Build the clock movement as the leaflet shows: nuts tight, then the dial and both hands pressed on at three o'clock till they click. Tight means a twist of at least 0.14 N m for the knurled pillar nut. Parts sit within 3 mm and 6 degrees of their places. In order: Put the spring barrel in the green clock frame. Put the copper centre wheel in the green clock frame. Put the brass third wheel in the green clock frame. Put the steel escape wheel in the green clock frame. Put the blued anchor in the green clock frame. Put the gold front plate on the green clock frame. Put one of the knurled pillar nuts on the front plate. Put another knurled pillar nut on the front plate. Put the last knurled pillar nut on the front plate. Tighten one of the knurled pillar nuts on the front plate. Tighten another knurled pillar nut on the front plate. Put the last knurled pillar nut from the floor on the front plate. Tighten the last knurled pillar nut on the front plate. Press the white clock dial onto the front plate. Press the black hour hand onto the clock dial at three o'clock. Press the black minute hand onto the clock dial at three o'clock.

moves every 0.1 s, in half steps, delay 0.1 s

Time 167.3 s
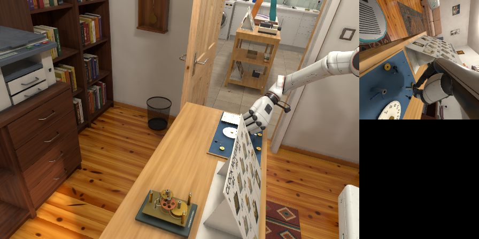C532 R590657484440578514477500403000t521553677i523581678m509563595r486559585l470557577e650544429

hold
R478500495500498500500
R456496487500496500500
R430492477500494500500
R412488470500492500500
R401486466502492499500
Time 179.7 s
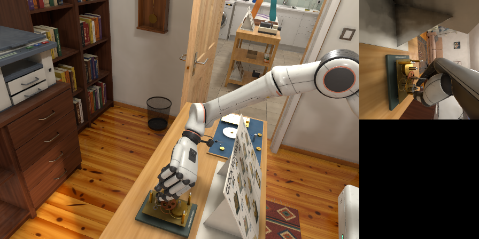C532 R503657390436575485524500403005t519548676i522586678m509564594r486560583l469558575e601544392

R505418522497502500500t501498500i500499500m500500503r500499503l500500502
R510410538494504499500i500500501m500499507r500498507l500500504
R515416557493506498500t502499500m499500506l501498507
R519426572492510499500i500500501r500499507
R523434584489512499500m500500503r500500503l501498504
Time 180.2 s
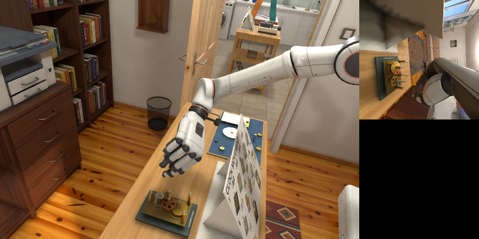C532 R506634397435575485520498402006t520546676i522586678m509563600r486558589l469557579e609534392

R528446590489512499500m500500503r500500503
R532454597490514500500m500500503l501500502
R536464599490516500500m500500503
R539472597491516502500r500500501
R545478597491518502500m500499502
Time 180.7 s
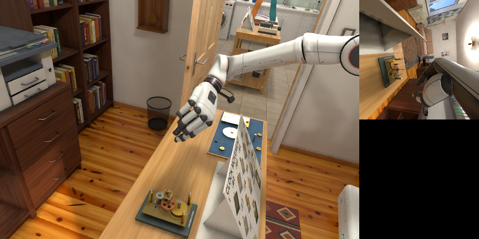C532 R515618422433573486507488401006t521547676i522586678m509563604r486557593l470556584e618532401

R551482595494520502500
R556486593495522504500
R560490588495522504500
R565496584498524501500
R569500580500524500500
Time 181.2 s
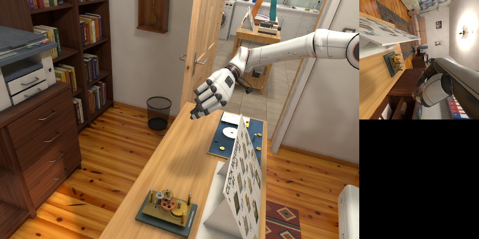C532 R530612447429570495489482402006t521547676i522585678m509562606r486557594l470556585e628531409

R576502573500526500500
R581508569503528500500
R583512562504528499500
R587516558506530498500
R588518553506530498500
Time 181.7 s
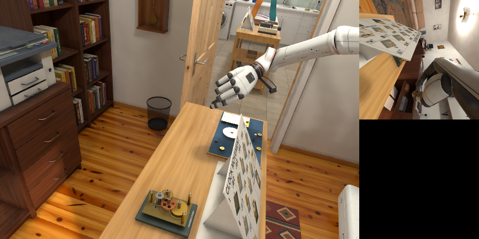C532 R553613468429569513465482408006t521547676i522585678m509562606r486557594l470556585e642525410

R589522547506530495500
R588528543506530495500
R591532540506530495500
R591538537508530494500
R587542535509530493500
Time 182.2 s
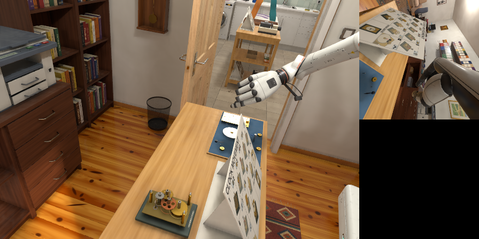C532 R579619482438570536440487421006t521547676i522585678m509562606r486557594l470556585e654519406

R583550531507530492500
R584556528507530492500
R578566524507528492500
R569574522507524492500
R555588520505520493500
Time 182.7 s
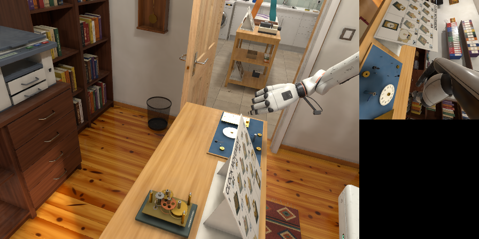C532 R604633491454570555420495440006t521547676i522585678m509562606r486557594l470556585e662517405

R541592516503516495500
R523580507
R508558501502504496500
R500530500
R496512498
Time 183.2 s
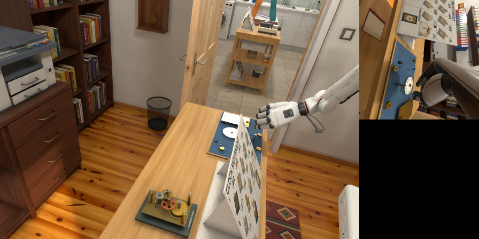C532 R615653495463570562414499450006t521547676i522585678m509562606r486557594l470556585e665524414

hold
hold
hold
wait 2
R496500498
hold
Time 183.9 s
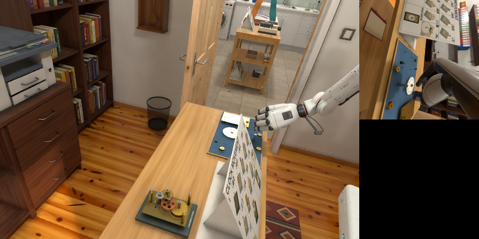C532 R615655495464570562413500450006t521547676i522585678m509562606r486557594l470556585e665525415

hold
hold
R496518498501500502500t500496500i499505500
R496532495501502502500
R498538497
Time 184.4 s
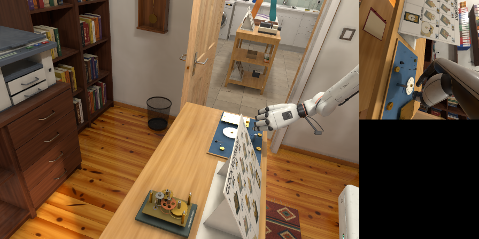C532 R614656494464569562414500450006t521546676i522586678m509562606r486557594l470556585e665525415

R497536500
R497532500
R499526498
R497516500
hold
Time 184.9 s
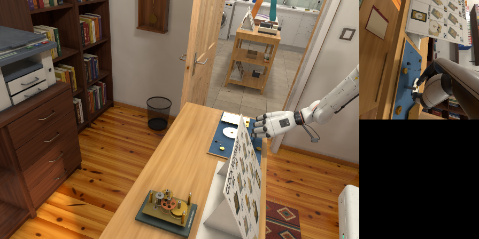C532 R614664494464569563413500450012t521543676i522590678m509562606r486557594l470556585e664530420

R497502500
hold
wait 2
Rt500506500i500494500
hold
Ri500494500
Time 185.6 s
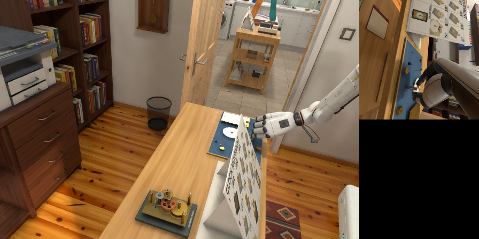C532 R614665494464569563413500451008t521545677i522587679m509562606r486557594l470556585e664530420

Rt500504500i501494500
Rt500504500i501494500
Rt500504500i501493500
Rt500501500
Rt501503499i501495498m500500499r500500499l500500499
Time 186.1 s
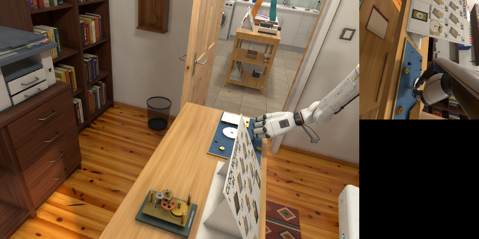C532 R614665494464569563413500451000t521550677i523580679m509562605r486557594l470556585e664530420

Rt501507498i501492497m500500495r500500496l500500496
Rt501509497l501500496
Rt501510498i501492498m500500495r500500496l501501496
Rm500500496r500500496l501501496
Rt501508498m500500496r500500496
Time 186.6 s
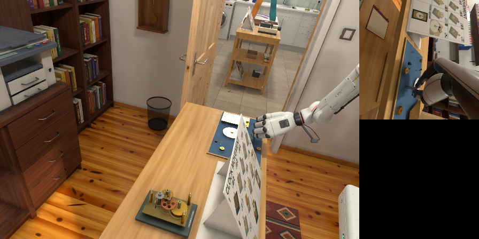C532 R614665494464569563413500451000t521551677i523578679m509562600r486557589l470556580e664530420

Rm500500496r500501496l500501497
Rm500500496r500501496l500501497
R497496500m500500496r500501496l500501497
R497482500m500500496r499501496l500501497
R497470500m500500496l500501497
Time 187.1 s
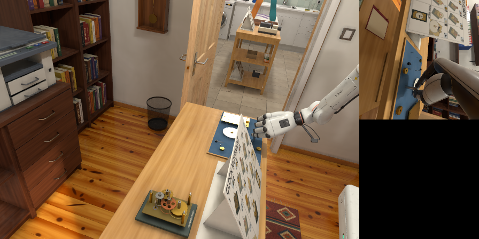C532 R614663494464569563413500451000t521551677i523578679m509562594r486558583l470558575e664530420

R497468500m500501497r499502498
R497476500
R497490500
Rm500501499r500502499
hold
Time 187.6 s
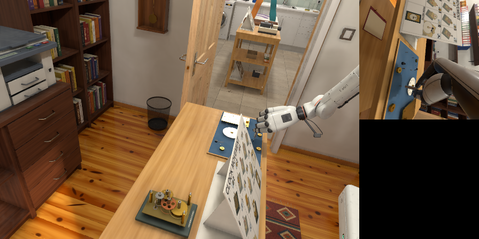C532 R614657494464569563413500451000t522551677i523578679m509564590r486560580l469559572e664526416

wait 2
R496488498505492496500
R496474495508482494500
R498468491511472488500
R500472490515464483500
R501476489518458481500
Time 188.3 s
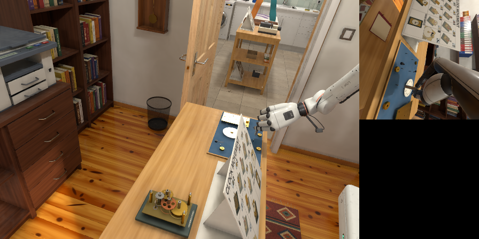C532 R614652493460567562420507440000t522551677i523578679m509564590r486561580l469559572e664523413

R507480489518458481500
R512484493517458479500
R513486497517458479500
R514488502517458479500
R515490506517458479500
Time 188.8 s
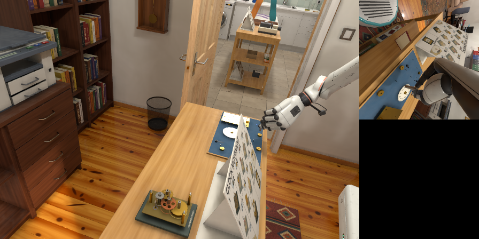C532 R616646490448565555453532418000t522551677i523578679m509564590r486561580l469559572e664520409

R515492509519460479500
R514494512518460481500
R511494517519458482500
R507496522519456482500
R502500524518456483500
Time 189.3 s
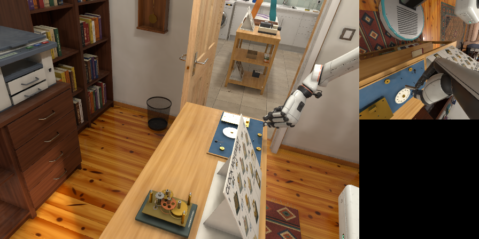C532 R621643492439566544494552415000t522551677i523578679m509564590r486561580l469559572e662520409

R497502525519458485500
R493506526519456485500
R488508527517456486500
R481512528517456486500
R478514527519458485500
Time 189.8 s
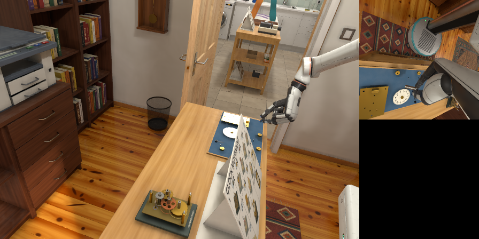C532 R620643498432568528536563431000t522551677i523578679m509564590r486561580l469559572e658524414

R474516526519458482500
R473518524518458481500
R469516522518460481500
R465514517519462479500
R461510516520462477500
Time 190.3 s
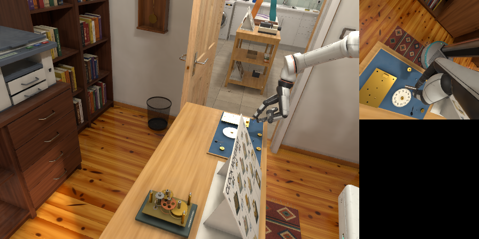C532 R615647504435575511568564464000t522551677i523578679m509564590r486561580l469559572e651529417

R458506511521462475500
R452502507520462477500
R444496504520460477500
R439494500521460478500
R434492494519460479500
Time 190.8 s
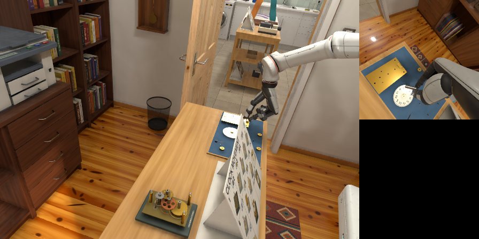C532 R604648506450587503587550505000t522551677i523578679m509564590r486561580l469559572e641530415

R429490488518460481500
R425488483516458482500
R421488478515458483500
R426490475513460484500
R453496483508476491500
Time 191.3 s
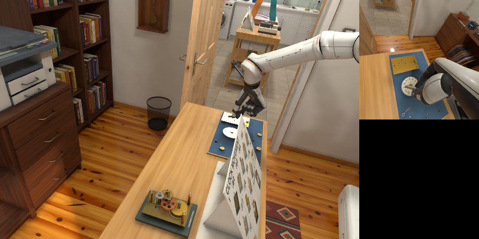C532 R586645503466594501583530547000t522551677i523578679m509564590r486561580l469559572e631529408

R482500494
R497504502501500502500
hold
R498502501
hold
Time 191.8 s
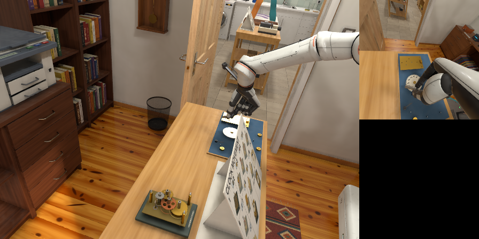C532 R580644501470595501579524557000t522551677i523578679m509564590r486561580l469559572e628529406

hold
hold
R498504501
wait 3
R462496484504480492500
R427490466510462484500
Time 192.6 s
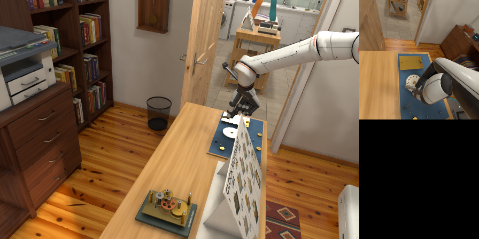C532 R581644501470595501579525557000t522551677i523578679m509564590r486561580l469559572e628529406

R413490455512456483500
R414492451512454483500
R418494448509454483500
R418494442509456483500
R420496438509454483500
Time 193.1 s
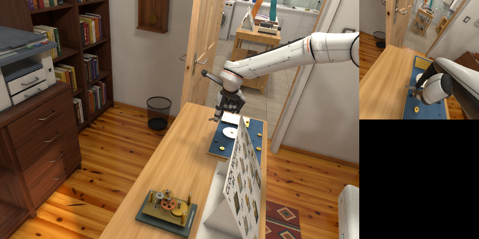C532 R561641489485599500552507585000t522551677i523578679m509564590r486561580l469559572e621528398

R422496434509454483500
R425498432508456484500
R425498429508456484500
R429498427509456483500
R433498423509456483500
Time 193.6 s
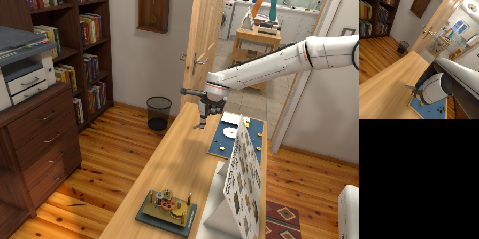C532 R540640471502600506511494599000t522551677i523578679m509564590r486561580l469559572e614527388

R436500420509458483500t499508498
R439500418509458480500
R443502415509456480500
R445502416511456481500
R447500412511458481500
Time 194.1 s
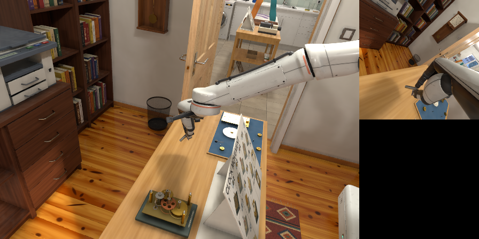C532 R524638449516597520467486593000t521551677i523578679m509564590r486561580l469559572e609527377

R450502409511458481500
R455504408512458480500
R458502408512458480500
R461502406512458480500
R464502406513458482500
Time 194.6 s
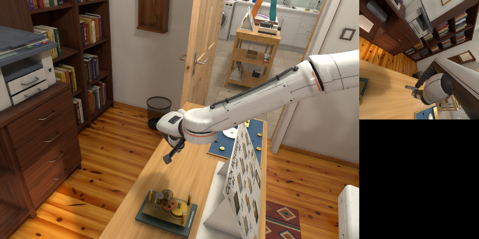C532 R511637424523589540430486570000t521551677i523578679m509564590r486561580l469559572e606527365

R467504404515458480500
R471506403515460480500
R474508403516460482500
R477508403516460482500
R482512417514466486500
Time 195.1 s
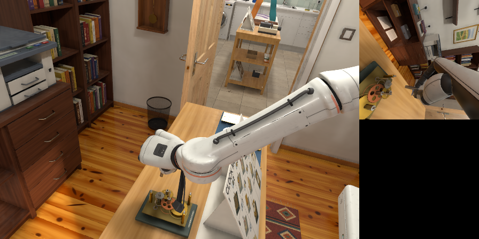C532 R502637398518576562406494535000t521551677i523578679m509564590r486561580l469559572e604528353

R487520436510474490500
R493526465505486493500
R497528493t501508498
R498518504
hold
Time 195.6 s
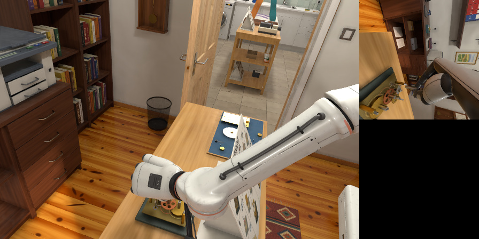C532 R499641383511568572401500515000t521551677i523578679m509564590r486561580l469559572e603530347

hold
R500504503
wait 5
R498504504
hold
hold
hold
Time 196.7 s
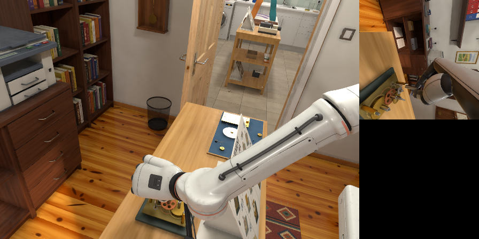C532 R499642384511569572401500515000t521552677i523578679m509564590r486561580l469559572e602530347

R496506501500498497500
R494510499499496493500
R496514501501498494500
R497514502
R498514501
R500514503
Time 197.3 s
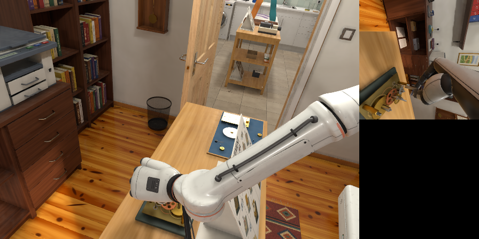C532 R499644383512568572401504514000t521552677i523578679m509564590r486561580l469559572e601532347

R500516503
R500516503
R500516503
R500512503t505508498
hold
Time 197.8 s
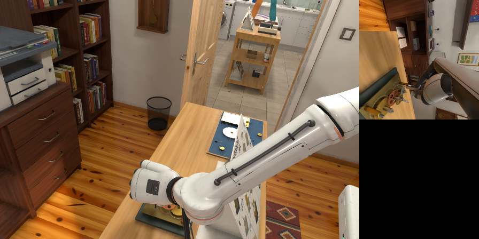C532 R499646383512568572401503514000t517552677i523578679m509564590r486561580l469559572e600533347

Rt507508498
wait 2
R500502503t508508498
R500496503
R500490503
R500488503
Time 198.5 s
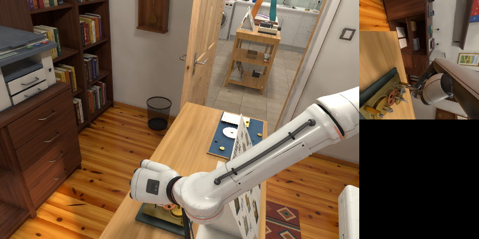C532 R499645383512568572401503514000t520551677i523578679m509564590r486561580l469559572e600532347

hold
R498500501
R497502502t500508497
hold
hold
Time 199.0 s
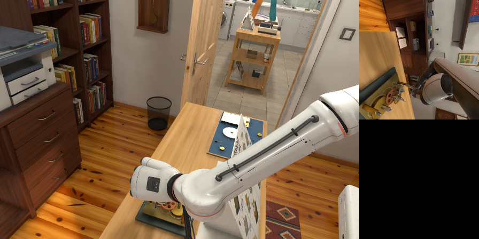C532 R499643383512568572401503514000t524551677i523578679m509564590r486561580l469559572e601531347

hold
R500504503496500495500
R502506503494500492500
R501506504495502494500
R500508503
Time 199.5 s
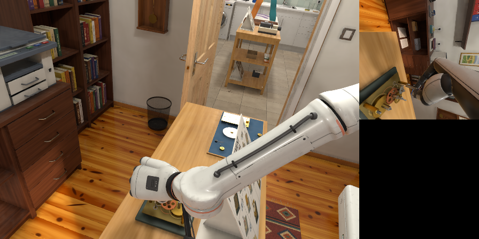C532 R499644383514569571401507514000t523551676i523578679m509564590r486561580l469559572e601531347

R497512502
R497514502
R500514503
R500514503
Rt500508498i501492497
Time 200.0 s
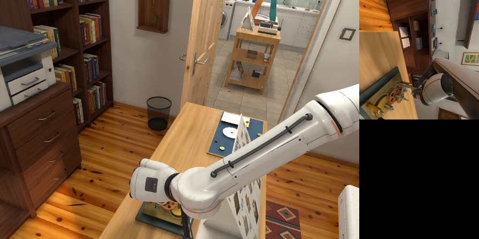C532 R499646383516570570401508515000t523551676i523578679m509564590r486561580l469559572e600532347

hold
hold
hold
hold
R498508501
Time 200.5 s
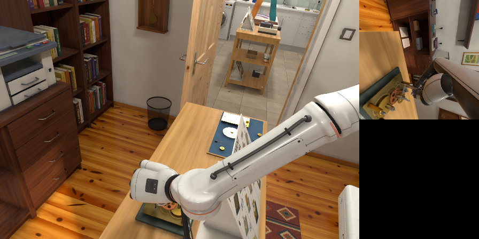C532 R499647383516570570401508514000t522551676i523578678m509564590r486561580l469559572e600533347

R498514501502498499500
R497516502502498496500
R497516502
R498512501
hold
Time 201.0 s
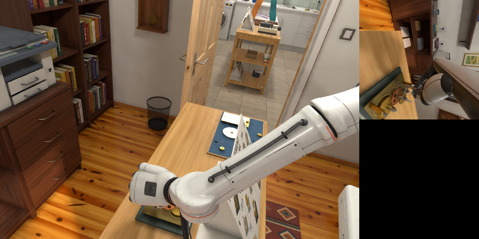C532 R499649383516569571401509514000t522551676i523578678m509564590r486561580l469559572e598534347

hold
hold
hold
R497516502
R497530502
R498538501500500497500
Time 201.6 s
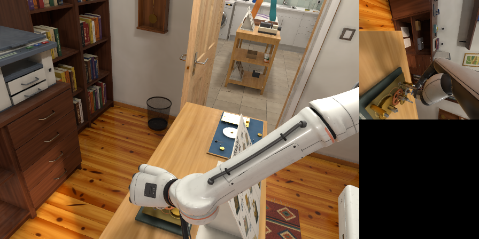C532 R499651383516569571401509514000t522551676i523578679m509564590r486561580l469559572e598535347

R498536501
R500528503
R500518503
hold
hold
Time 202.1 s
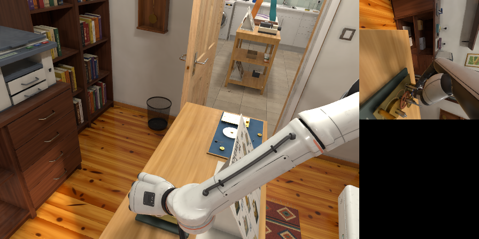C532 R499658383517568571402510514000t522551676i523578679m509564590r486561580l469559572e595539346

hold
Rt500504499i501496499
Rt501500500i500500501
Rt500499500i500501500
Rt500498500i500501499
Rt500498500i500502499
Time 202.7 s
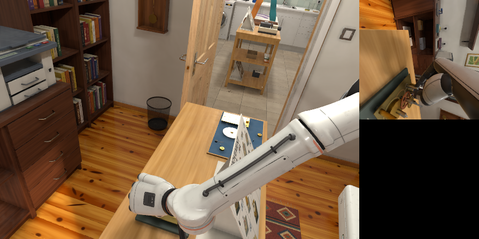C532 R499658383517568571401510514001t521550677i523579679m509564589r486561580l469559572e595540346

Rt500497500i499503500
Rt500496500i499504500
Ri499502500
hold
Rt501500500
